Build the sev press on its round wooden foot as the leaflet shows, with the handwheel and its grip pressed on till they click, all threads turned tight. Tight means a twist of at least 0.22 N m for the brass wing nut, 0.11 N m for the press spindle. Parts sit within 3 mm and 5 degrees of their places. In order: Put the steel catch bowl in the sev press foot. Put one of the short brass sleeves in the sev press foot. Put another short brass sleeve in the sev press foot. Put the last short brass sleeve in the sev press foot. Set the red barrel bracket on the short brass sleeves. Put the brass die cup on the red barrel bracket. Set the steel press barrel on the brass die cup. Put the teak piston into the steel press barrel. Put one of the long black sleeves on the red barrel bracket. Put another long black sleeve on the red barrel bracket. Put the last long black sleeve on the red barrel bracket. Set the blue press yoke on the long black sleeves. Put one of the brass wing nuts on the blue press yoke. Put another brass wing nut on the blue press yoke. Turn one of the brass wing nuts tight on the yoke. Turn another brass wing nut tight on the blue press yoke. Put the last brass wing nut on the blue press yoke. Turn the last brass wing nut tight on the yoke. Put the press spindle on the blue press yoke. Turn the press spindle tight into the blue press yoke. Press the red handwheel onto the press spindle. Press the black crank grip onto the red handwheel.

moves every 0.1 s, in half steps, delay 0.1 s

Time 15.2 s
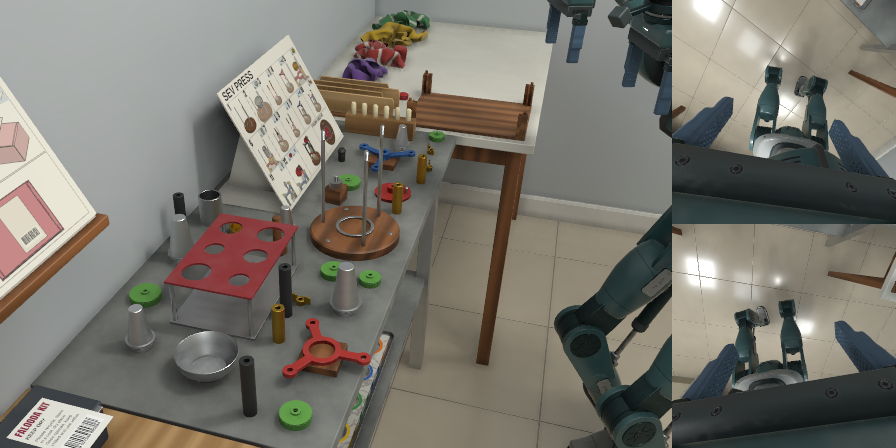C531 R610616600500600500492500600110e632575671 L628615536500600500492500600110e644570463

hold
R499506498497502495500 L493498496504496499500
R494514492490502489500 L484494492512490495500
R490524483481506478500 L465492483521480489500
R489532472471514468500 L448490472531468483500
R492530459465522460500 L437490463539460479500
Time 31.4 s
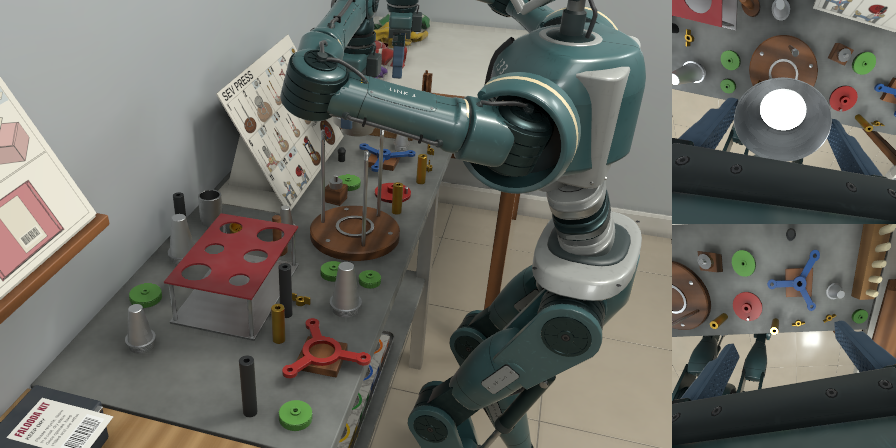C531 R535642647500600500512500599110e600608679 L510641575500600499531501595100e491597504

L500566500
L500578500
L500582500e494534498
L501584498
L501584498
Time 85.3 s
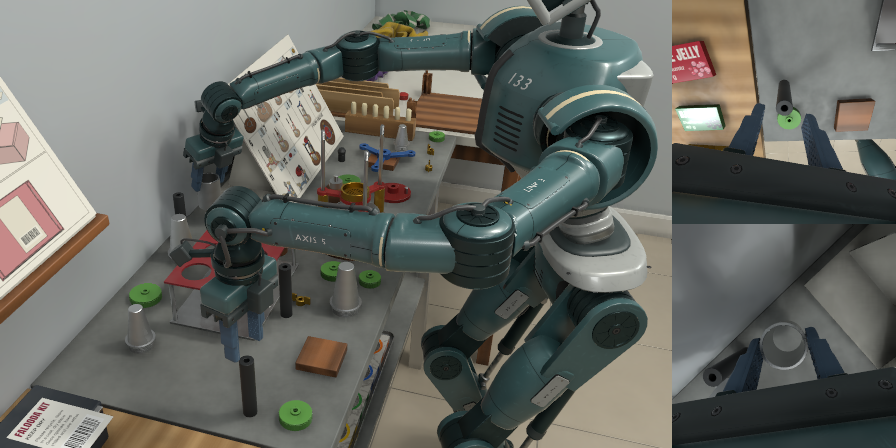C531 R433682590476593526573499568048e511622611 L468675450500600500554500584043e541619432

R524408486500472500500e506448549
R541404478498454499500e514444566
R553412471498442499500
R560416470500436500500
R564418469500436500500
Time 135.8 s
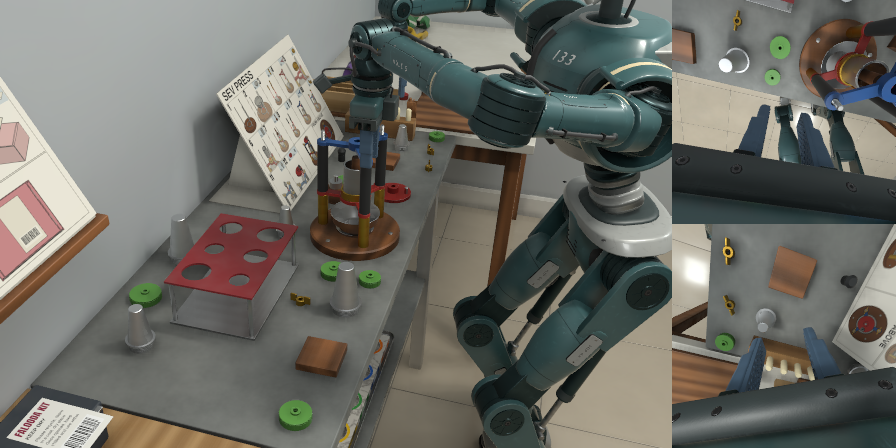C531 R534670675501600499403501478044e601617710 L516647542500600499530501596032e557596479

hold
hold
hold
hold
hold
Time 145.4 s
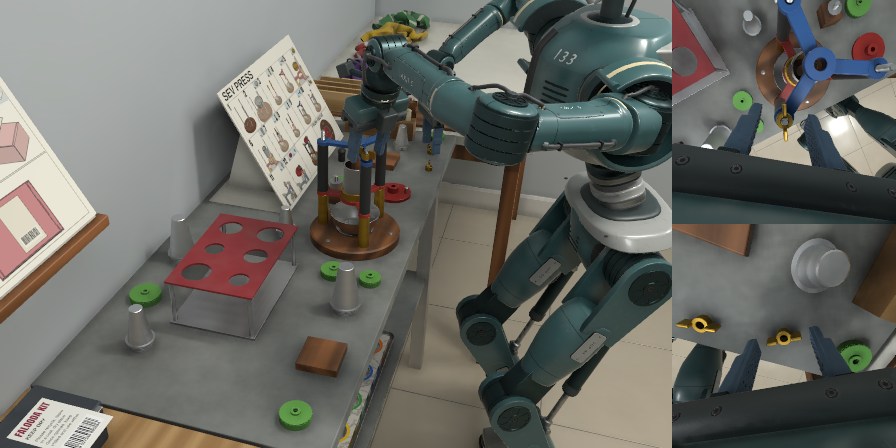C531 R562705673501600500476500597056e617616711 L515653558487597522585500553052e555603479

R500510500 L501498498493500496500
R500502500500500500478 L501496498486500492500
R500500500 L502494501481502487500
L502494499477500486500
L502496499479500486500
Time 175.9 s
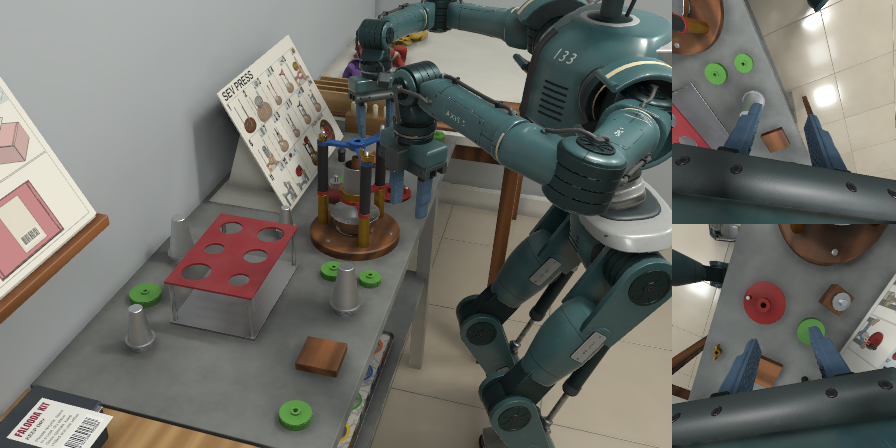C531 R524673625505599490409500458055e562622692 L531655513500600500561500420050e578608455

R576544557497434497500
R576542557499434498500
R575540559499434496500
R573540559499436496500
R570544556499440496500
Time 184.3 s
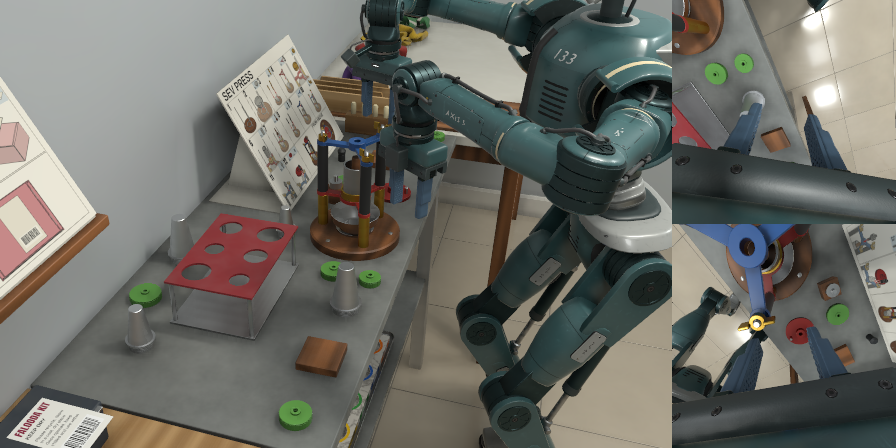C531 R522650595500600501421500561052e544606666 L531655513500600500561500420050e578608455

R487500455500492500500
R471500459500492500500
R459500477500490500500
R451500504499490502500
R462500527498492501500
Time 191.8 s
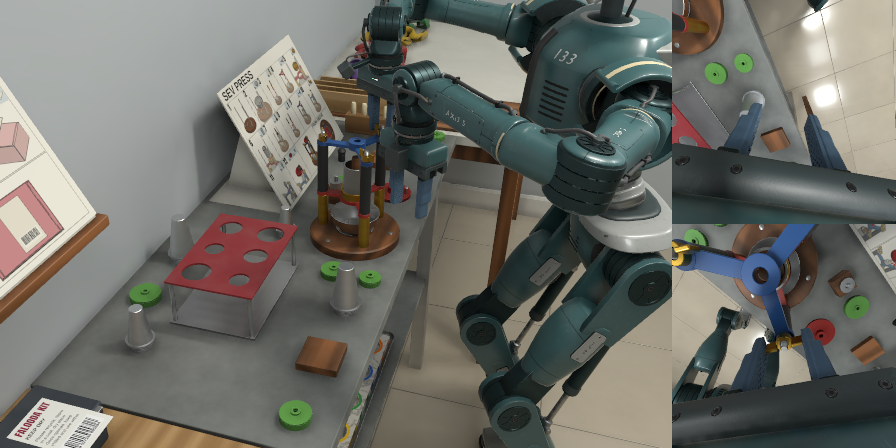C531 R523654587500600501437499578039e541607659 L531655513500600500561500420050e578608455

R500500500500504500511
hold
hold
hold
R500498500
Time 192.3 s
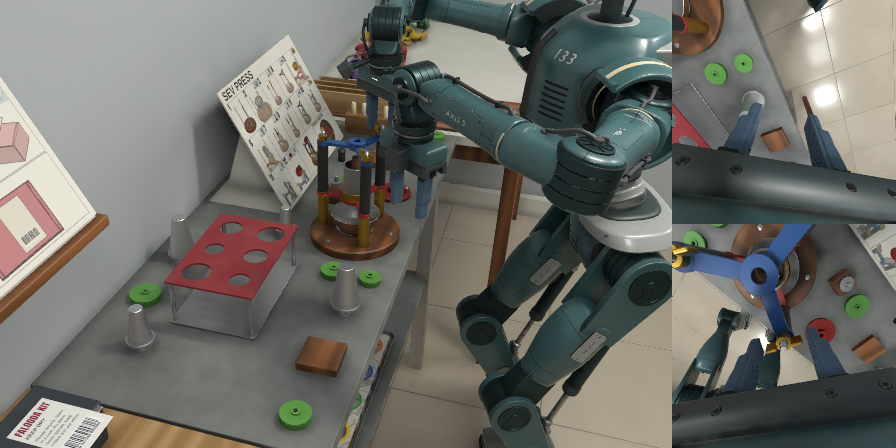C531 R523654587500600501438499579049e541607659 L531655513500600500561500420050e578608455

R500488500
R500474500
R500454500500500500497
R499438502
R494440507
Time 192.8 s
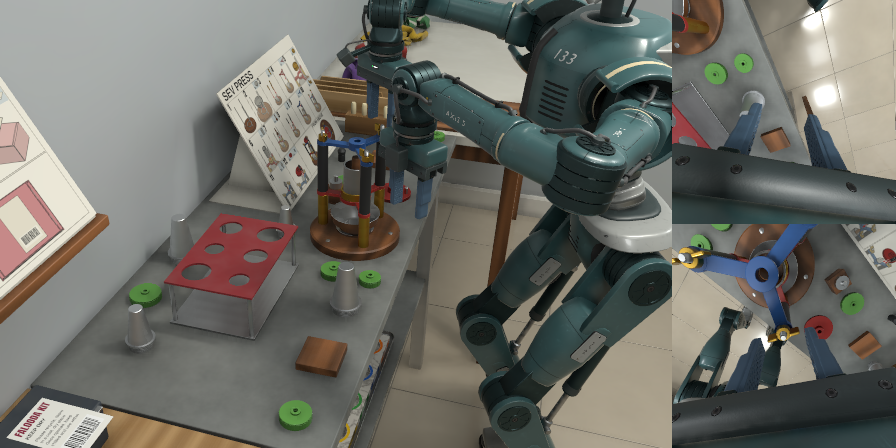C531 R523646587500600501439499579046e541604659 L531655513500600500561500420050e578608455

R486452515
R471484532500496500500
R457514546500494500500
R447536560500494500500
R441544565500494500500e513522538
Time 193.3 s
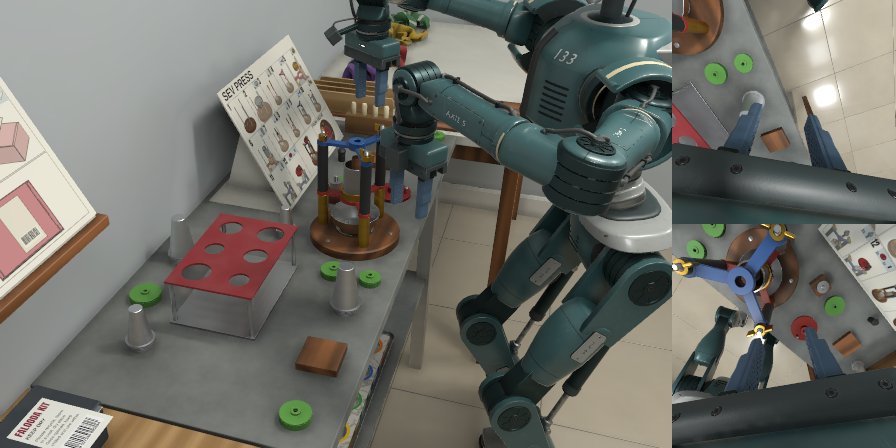C531 R515641595500600501436499577046e543602662 L531655513500600500561500420050e578608455

R442552563500494500500
R447560558500494500500
R459576547500496500500
R470588534
R483596516499498502500
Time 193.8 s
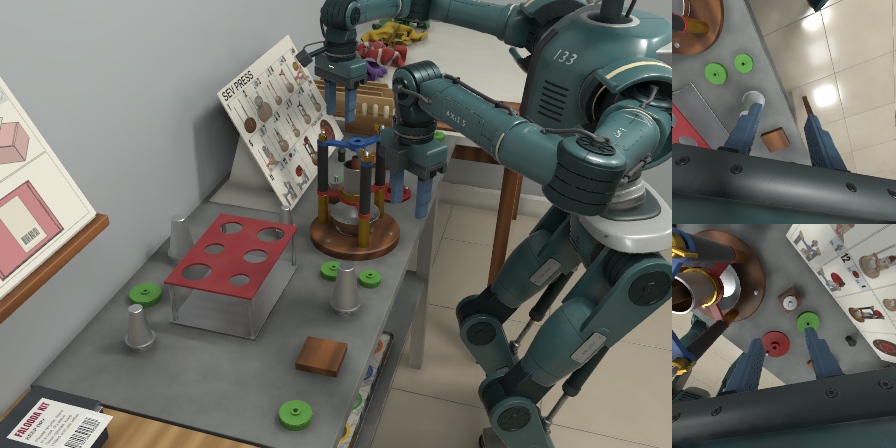C531 R502658611501600501433500574046e546610670 L531655513500600500561500420050e578608455

R494598507e501538504
R499590502
R500580500
R500558500
R501534498
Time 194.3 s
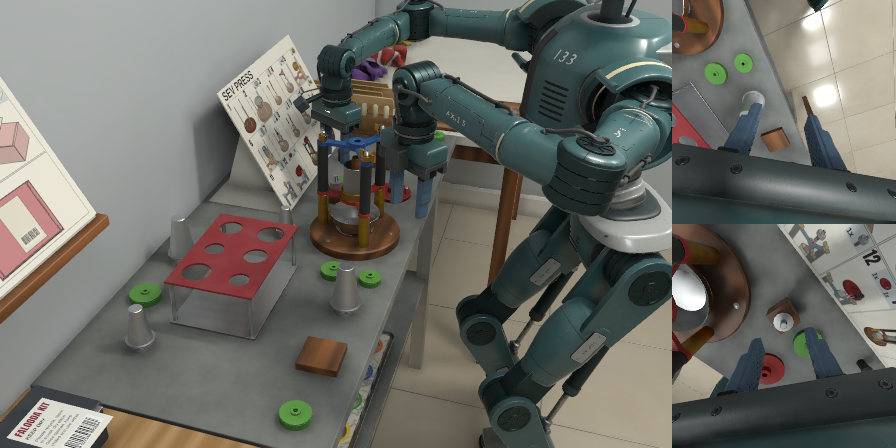C531 R500683612500600501432500573046e546621672 L531655513500600500561500420050e578608455

R501514498
hold
hold
R500508500
R500518500
R500532500
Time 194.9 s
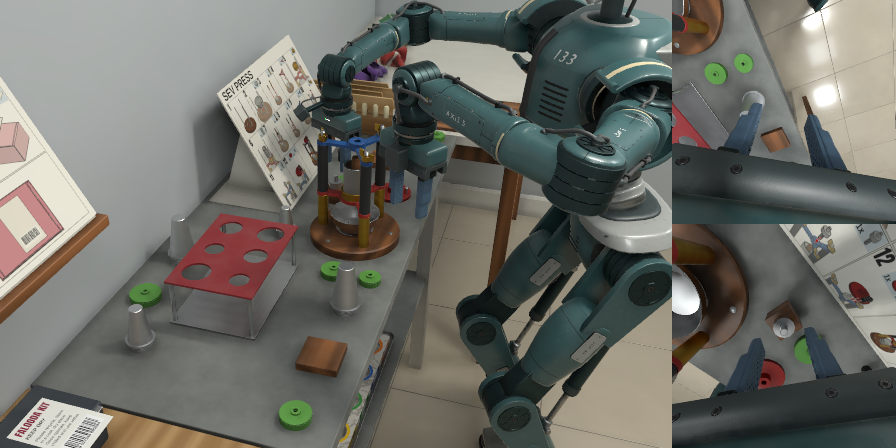C531 R500687612500600501432500573046e546624672 L531655513500600500561500420050e578608455

R500538500
R500538500
R499530502
R500522500
R500516500
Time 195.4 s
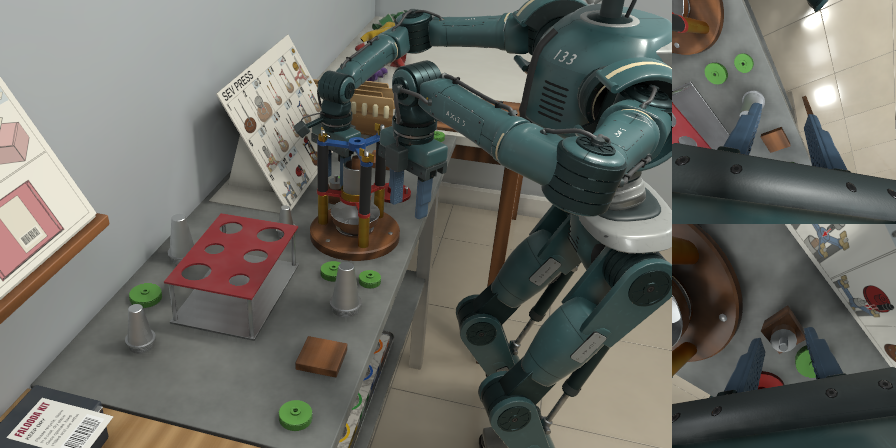C531 R500696612500600501432499573046e546628671 L531655513500600500561500420050e578608455

hold
hold
R500500500502500501477
hold
hold
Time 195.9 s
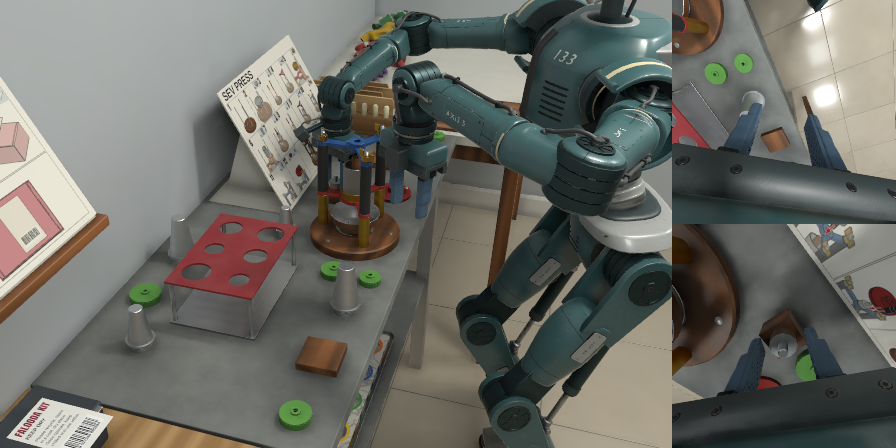C531 R500698612500600501432499573043e546629670 L531655513500600500561500420050e578608455

hold
hold
hold
R500500500500500500492
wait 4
R500488500
R500476500e498480501
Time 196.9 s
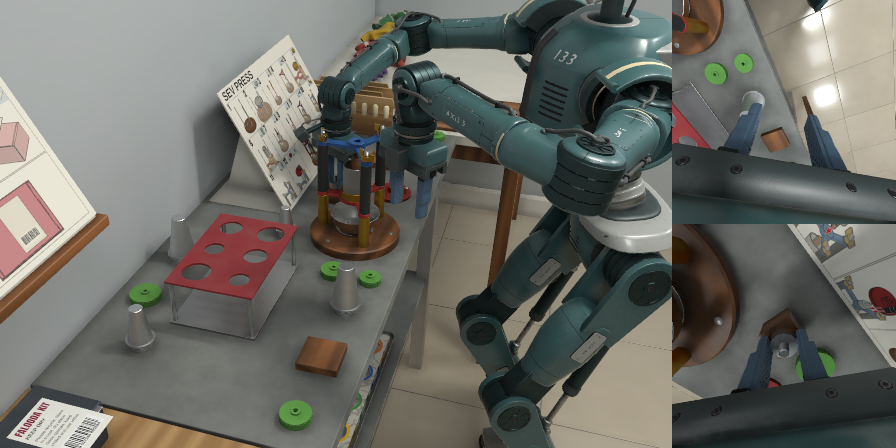C531 R500698612500600502432499573028e546629670 L531655513500600500561500420050e578608455

R500466500e499478504
R500460500e499480504
R500454500
R500448500
R500430500
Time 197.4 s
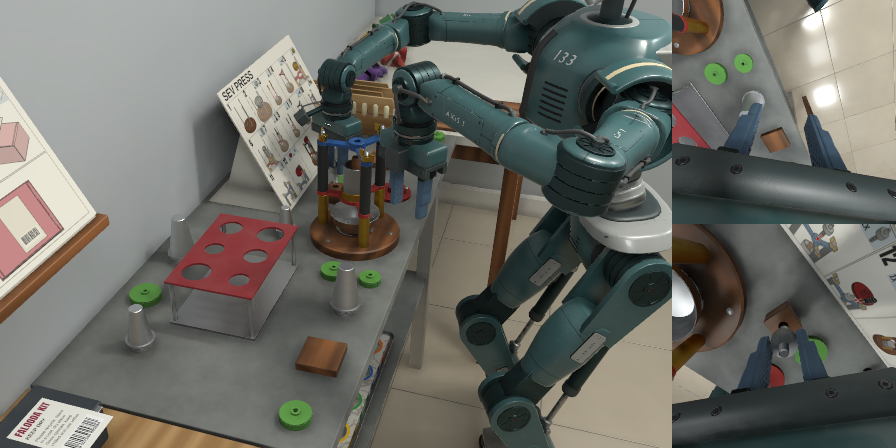C531 R500687612500600502432499573028e546624671 L531655513500600500561500420050e578608455

R500412500
R501402498
R501402496
R504402485e495450486
R508408469
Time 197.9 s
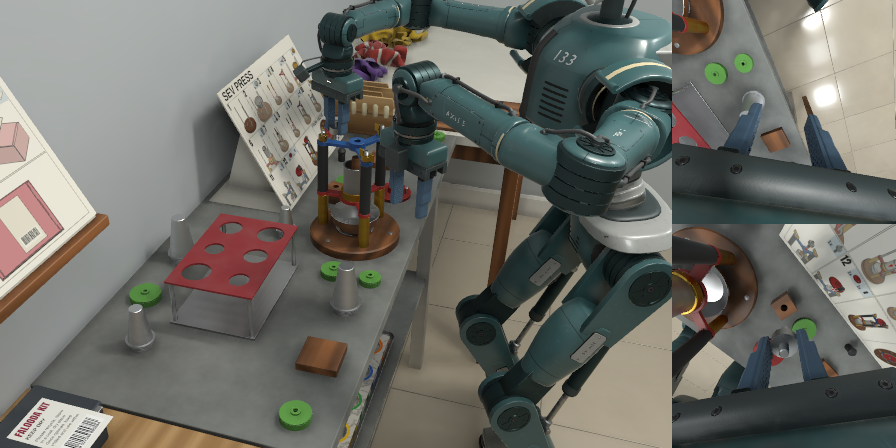C531 R500662612500600501432499574028e546615672 L531655513500600500561500420050e578608455

R512420447
R516436430
R521448419
R523458413
R521460412
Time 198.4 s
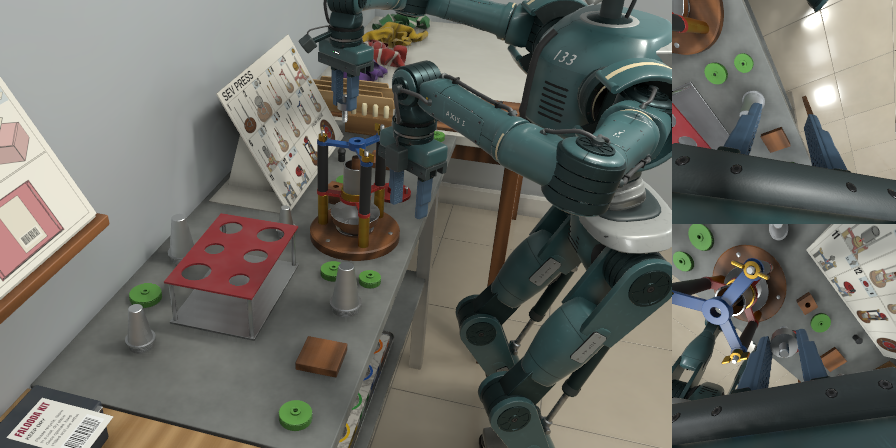C531 R505643594500600502432499574028e542604660 L531655513500600499561499420050e578608455

R522464417e489470431
R518480430
R513498450
R507514473
R503520490
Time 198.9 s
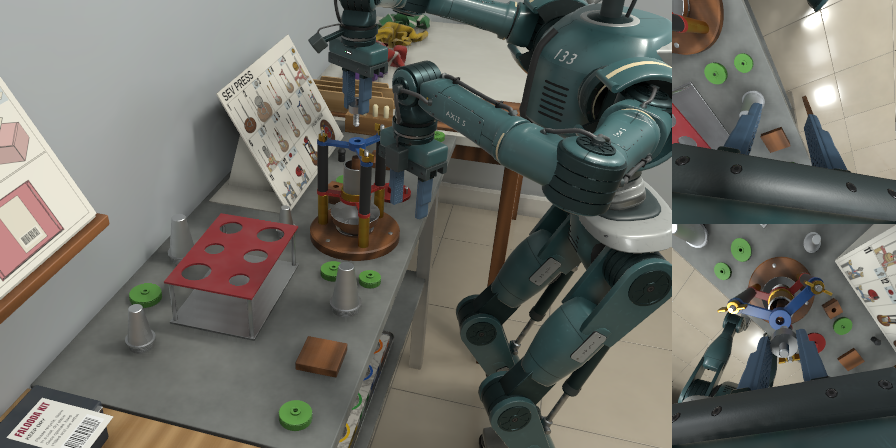C531 R510638575500600502432498574028e539599643 L531655513500600500561499420050e578608455

R501514498
hold
hold
R499508502
R501518502
R501520502
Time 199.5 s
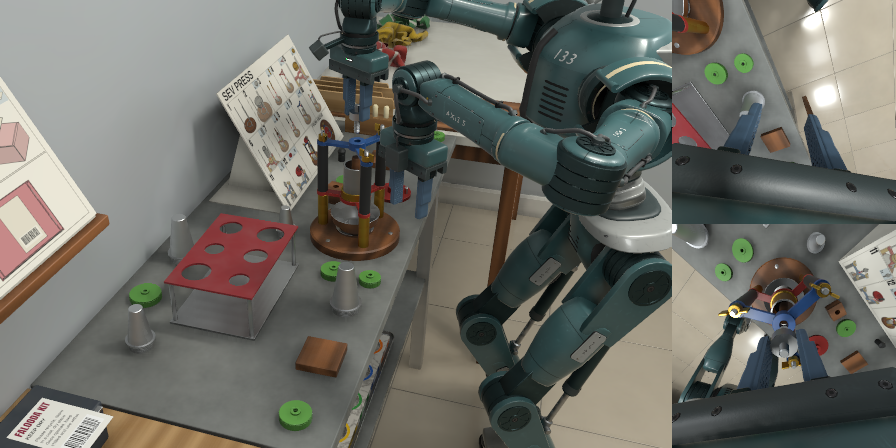C531 R510641575500600502432499574028e538601643 L531655513500600500561500420050e578608455

R502518501
R502518501
R500516500
R500516500
R500518500
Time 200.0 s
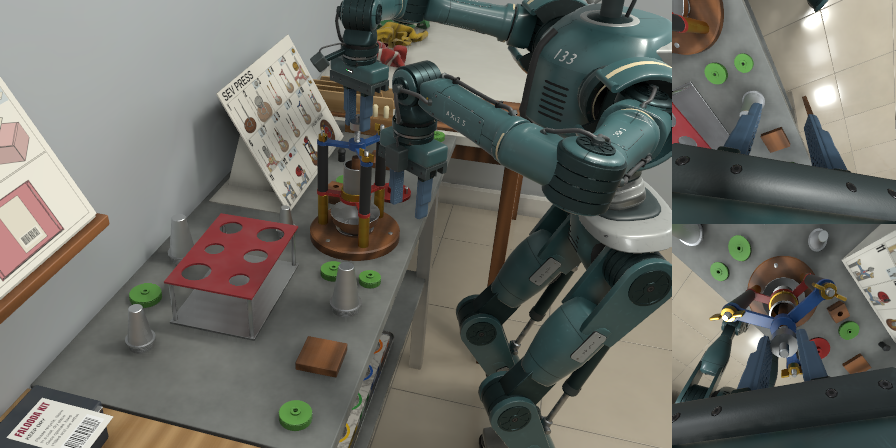C531 R510646575500600502432499574028e538603644 L531655513500600500561500420050e578608455

R500518500
R500514500
hold
hold
R499506502502502501510
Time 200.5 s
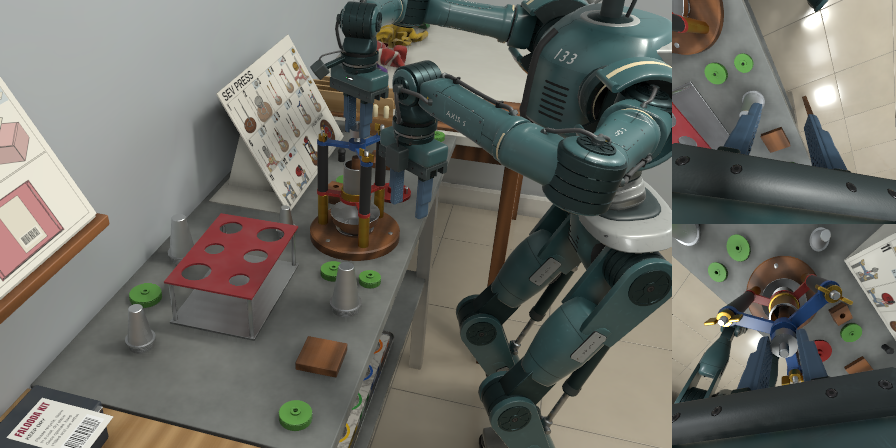C531 R510649575500600502432499573028e538605644 L531655513500600500561500420050e578608455

R499506502502502501508
R500504500500500500500
hold
R503498503
R520496518
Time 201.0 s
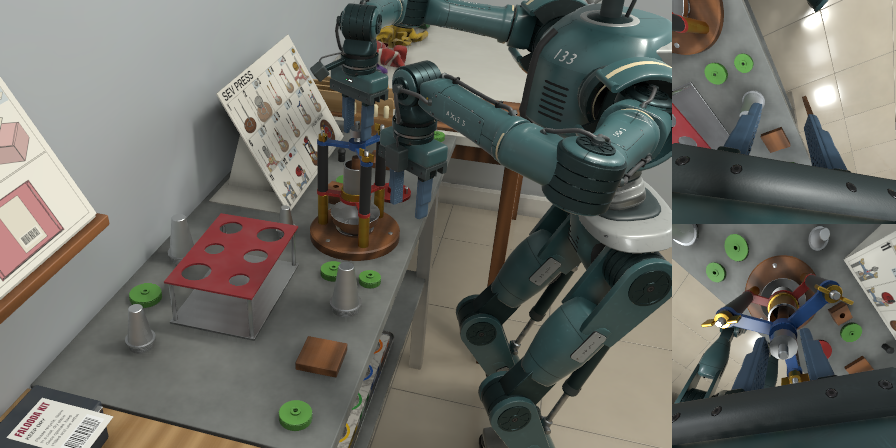C531 R510650575499600502433498574036e538605644 L531655513500600500561500420050e578608455

R535492532498500499500e509492544
R526494526
R510498509
hold
R500500500501500498463
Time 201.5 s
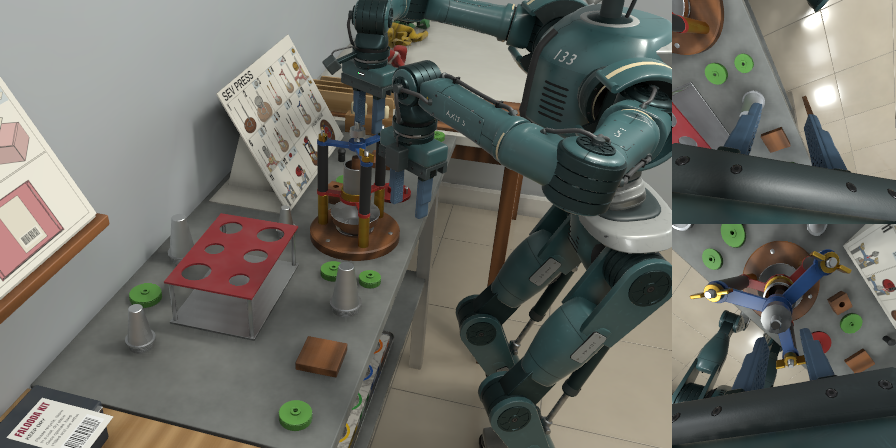C531 R515649580500600501433499574036e539604651 L531655513500600500561500420050e578608455

hold
hold
hold
hold
hold
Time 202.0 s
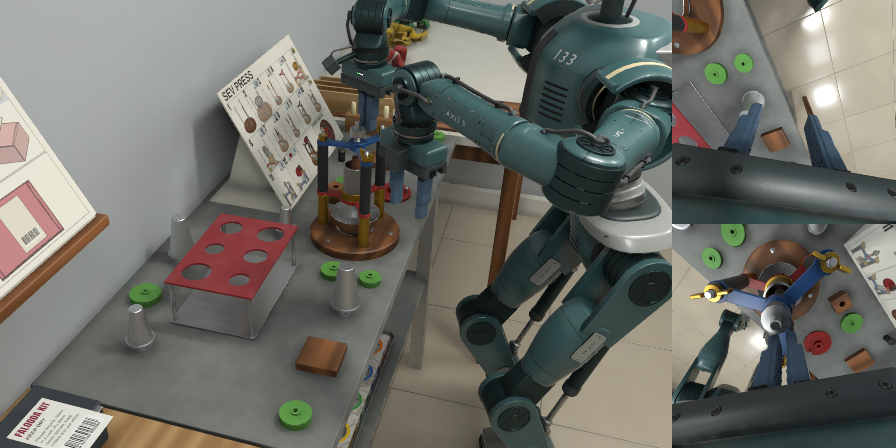C531 R515649580500600501433499574002e539605650 L531655513500600500561500420050e578608455

hold
R495500495
R494500490
R504502478500498500500
R513502466
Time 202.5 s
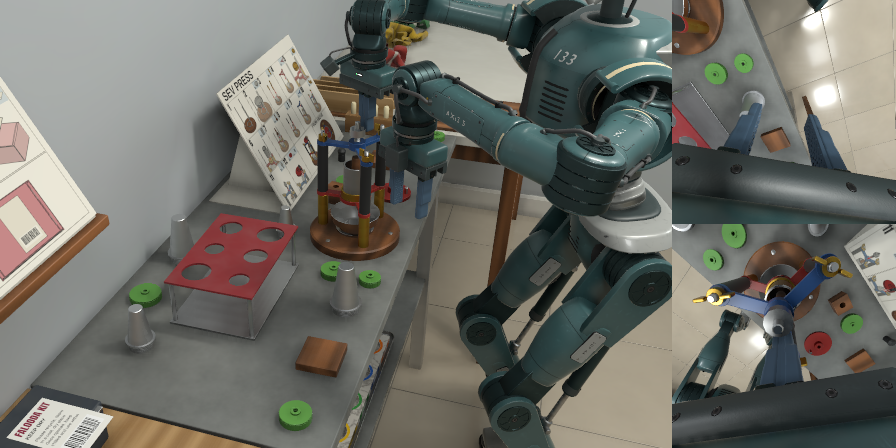C531 R515649579500600502433499574000e539604649 L531655513500600499561499420050e578608455

R499502458499496502500
R480502458
R463502467499498502500
R460502479498496499500
R459502499499496502500
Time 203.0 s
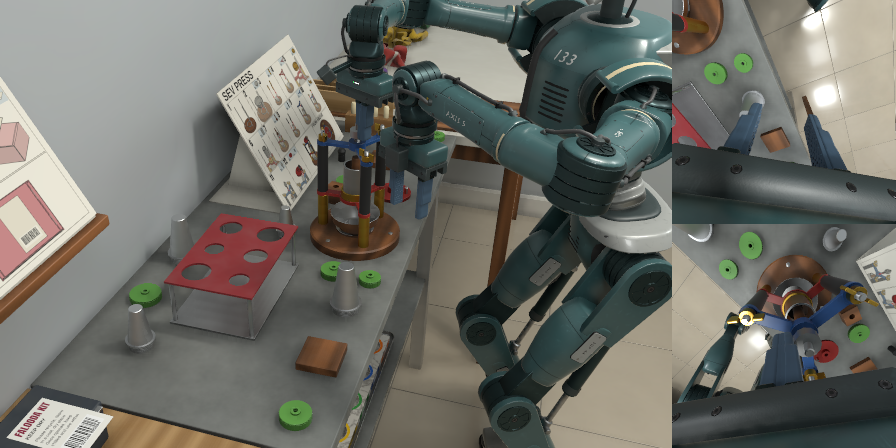C531 R512649569501600502430499571000e537605640 L531655513500600500561500420050e578608455

R458502520
R464502536499498502500
R475502539500496500500
R497502541
R518502542502496501500e505496543
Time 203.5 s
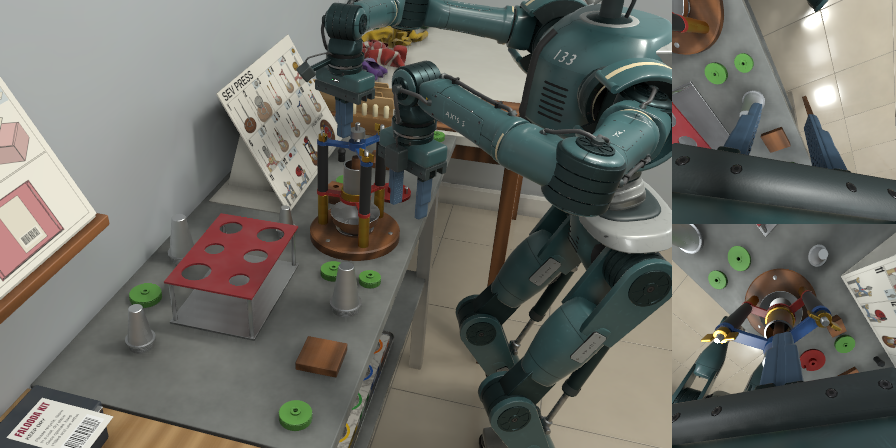C531 R503650575500600501428499570000e537606640 L531655513500600500561500420050e578608455

R534502536e507492543
R537500524500496500500e507498537
R538500504501496498500
R541500484501496498500
R540500467498496499500
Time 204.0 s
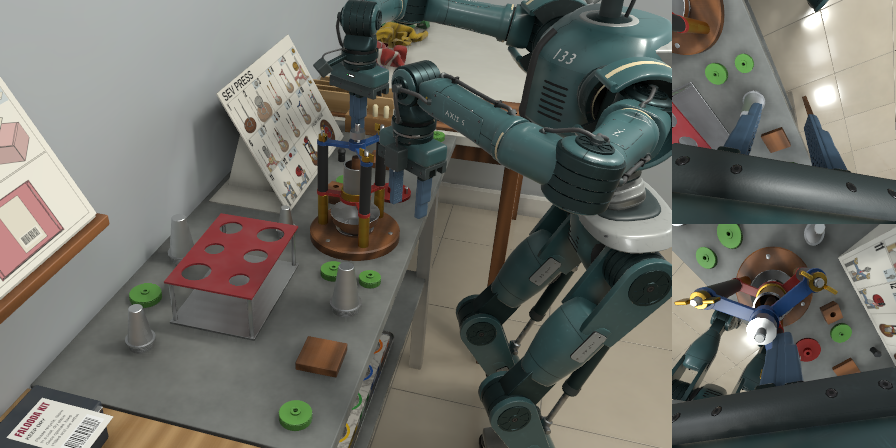C531 R512650581500600502426499568000e539605650 L531655514500600499561499420050e578608455

R527500460498496499500
R505500456498496499500
R485500457498496499500
R467500462499496502500
R462500473
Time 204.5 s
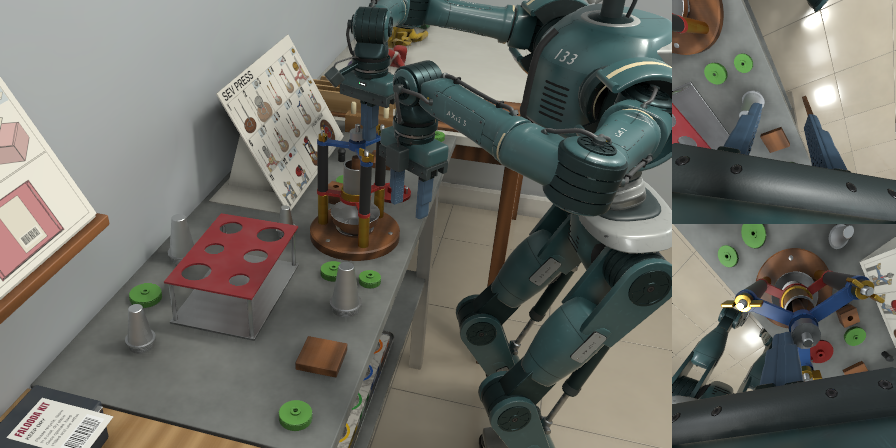C531 R515651571501600502424500564000e538606643 L531655513500600500561500420050e578608455

R458500493499498502500
R457500515499498502500
R461500531499496502500
R469500537
R491500541502498501500
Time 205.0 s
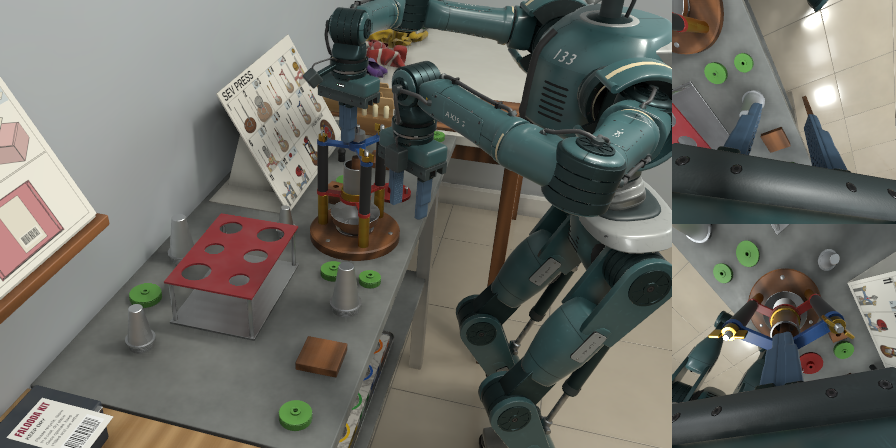C531 R505651572500600501422499562000e537606639 L531655513500600500561500420050e578608455

R513500545502496499500e506492541
R529500539e507492543
R534500528500496500500e506502539
R539500508500496500500
R543500487500496500500
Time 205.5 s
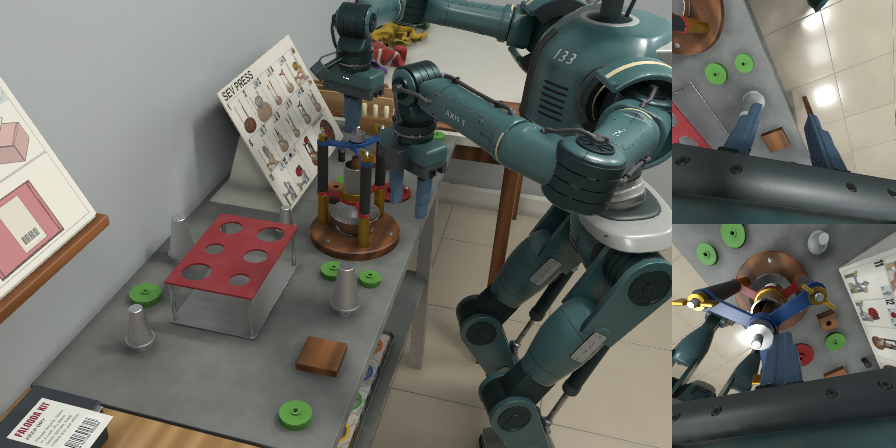C531 R509651582500600501420499560000e539606649 L531655513500600500561499420050e578608455

R539500471500496500500
R530500465501496498500
R509500457498496499500
R489500454498496499500
R470500457498496501500
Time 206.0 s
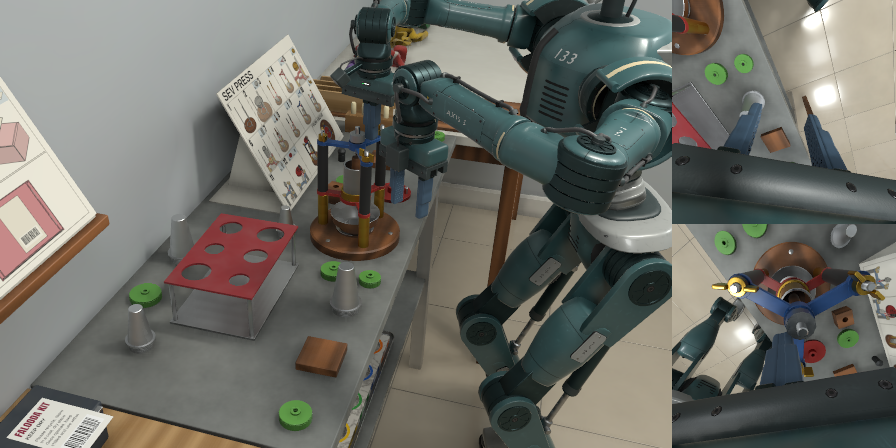C531 R517652574500600502418499557000e538606646 L531655513500600499561500420050e578608455

R463500467
R459500491499498502500
R456500509499498502500
R468500510
R483500502500500500538
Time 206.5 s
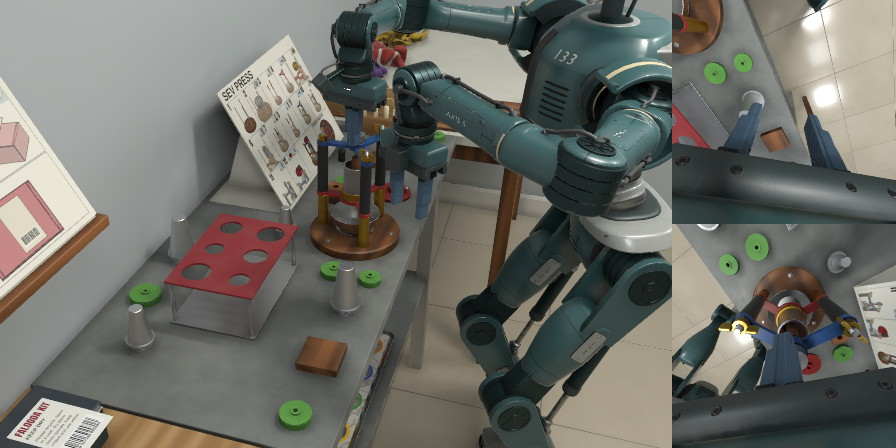C531 R507652569500600501416500555000e537607638 L531655513500600500561500420050e578608455

R493500494
hold
hold
hold
hold
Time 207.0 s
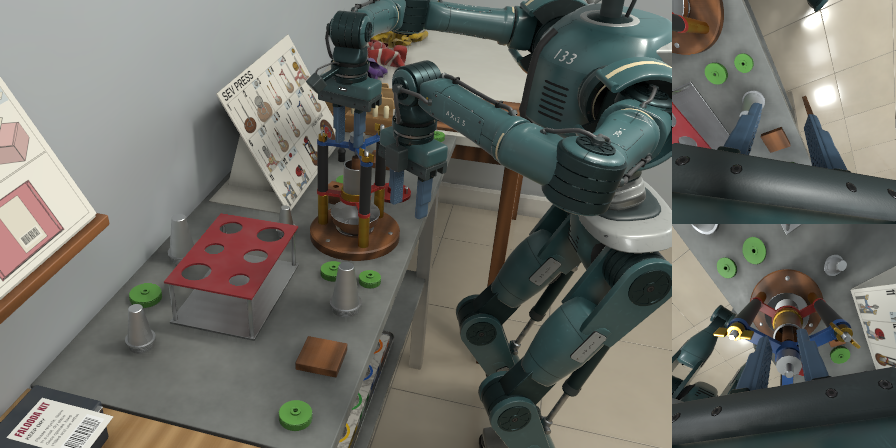C531 R506652569500600501416500555034e537607637 L531655513500600500561500420050e578608455

R503500503
R517500523
R526500542e505494551
R518500532
R506500510
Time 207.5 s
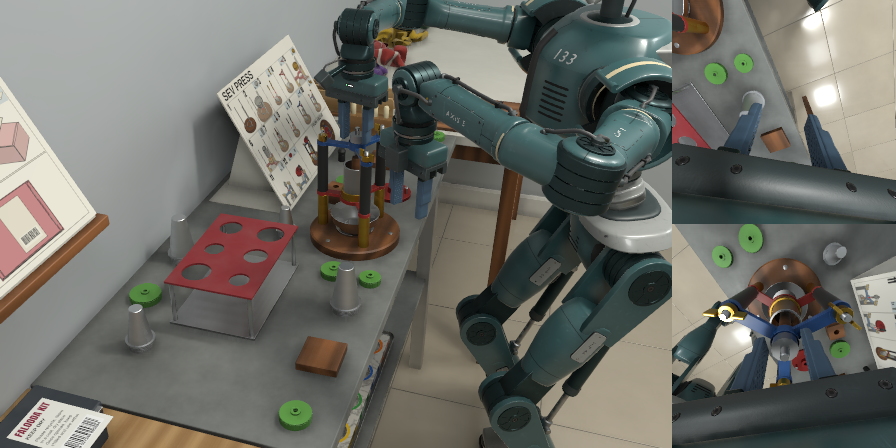C531 R510652575500600501416499555038e537606643 L531655513500600500561499420050e578608455

hold
R500500500
R502500501500500500485
hold
hold
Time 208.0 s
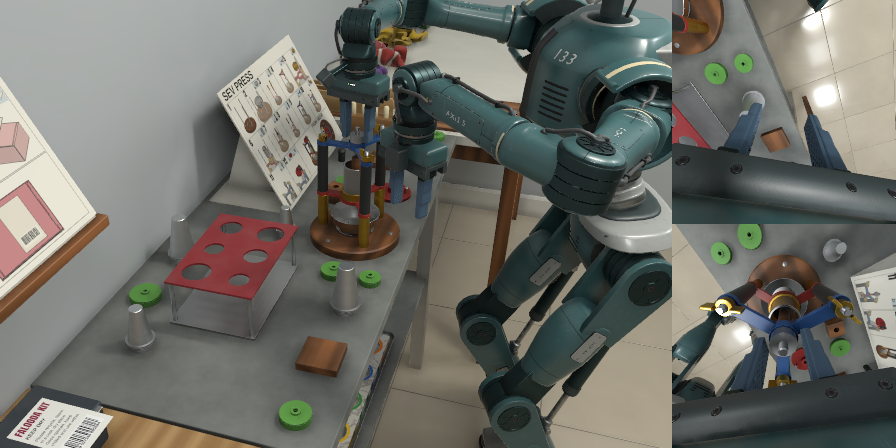C531 R510652575500600501416500555033e538606644 L531655513500600500561500420050e578608455

hold
R500500500500506500500
R498500499500536500500
R498500499500570500490
R498500499500586500500
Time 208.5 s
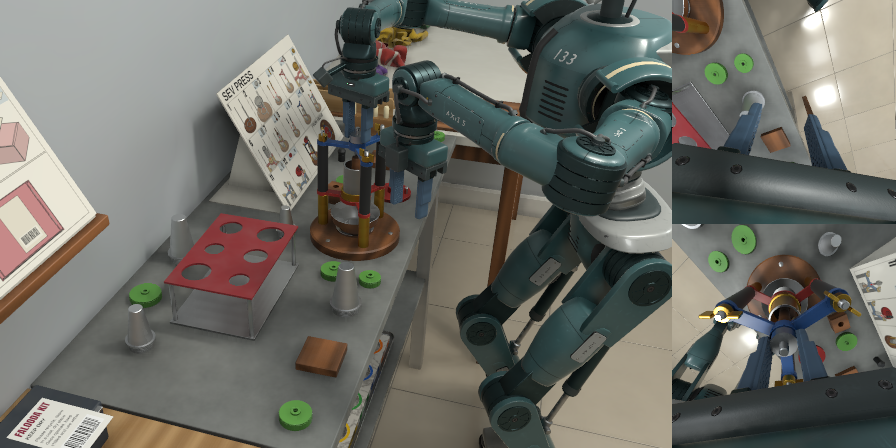C531 R510652575500600501428499569028e538606644 L531655513500600500561500420050e578608455

R500500500500584500500
R499500502500554500500
R500500500500520500500e501492498
hold
hold
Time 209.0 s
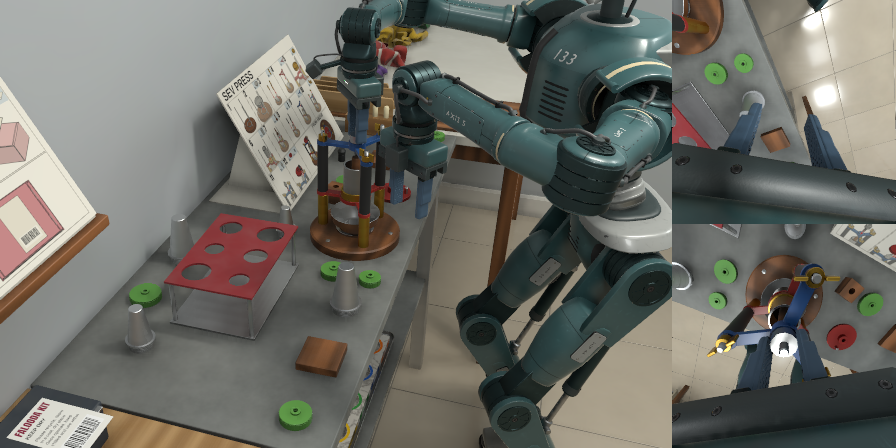C531 R510652575500600501466499594028e538605644 L531655513500600500561500420050e578608455

R500500500500504500511
hold
hold
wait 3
R500498500
R500488500
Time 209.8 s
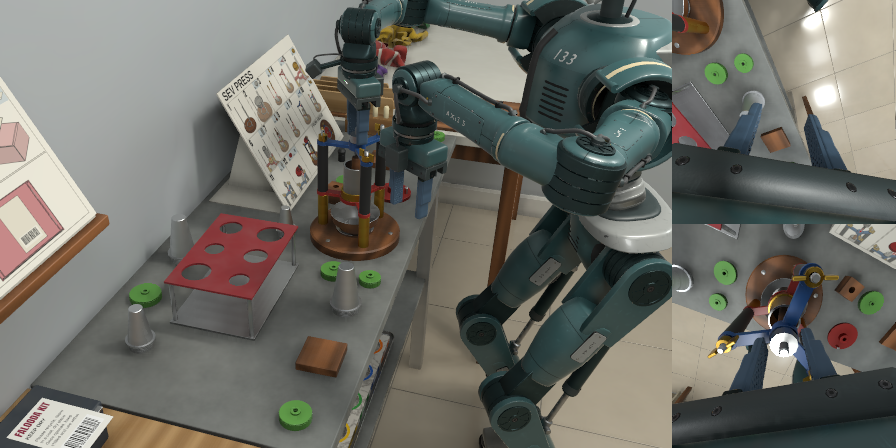C531 R510652575500600501468499595039e538605644 L531655513500600500561500420050e578608455

R500472500 L501500502500500500492
R500452500 L508500510500496500500
R499438502 L517502523501490498500
R502430507 L531504546502480499500
R504436516 L545506566503470497500
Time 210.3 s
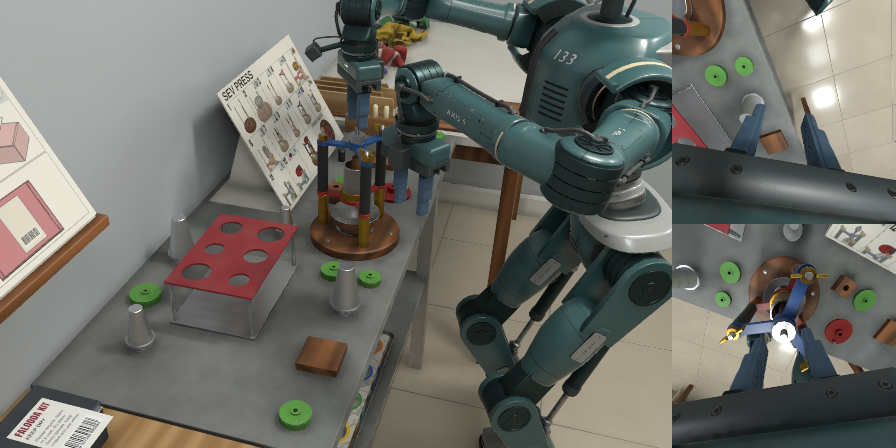C531 R510642575500600501468499595039e539601643 L533655516501600500563499423042e577608456

R508466539 L556506579503464497500
R514502564e512500565 L560506586503462497500e465486532
R519526586500500500500e518512588 L563506591505460497500e459482539
R522536597 L563506591505458497500
R523540599 L556506593505458497500
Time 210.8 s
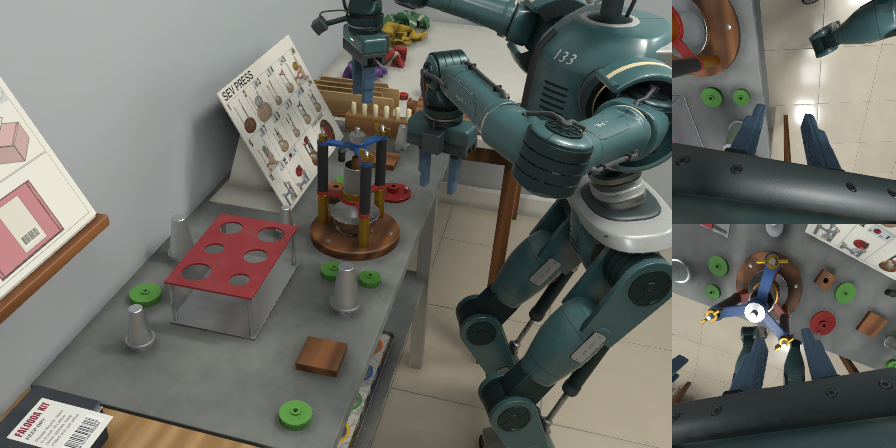C531 R513636588500600501468499595039e542598656 L548657537502600503585500448042e568605463

R524540597 L545506597507458498500
R524540597 L525506602507458498500e445484583
R523538599e554524585 L503506606507460498500e447486591
R523538599e561520580 L481506605504464499500e454488597
R524538597 L465506602504466499500
